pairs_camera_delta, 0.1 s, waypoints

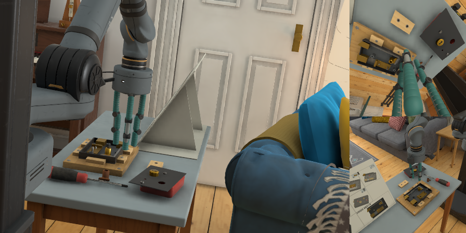R -130 66 1519, -13 96 23, 91 21 -37, 40. Camera 529, 12 -96 -24

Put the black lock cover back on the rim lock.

position x=+42 y=+15 z=-41 rotation rx=-3.8 ry=+29.5 rz=+7.1
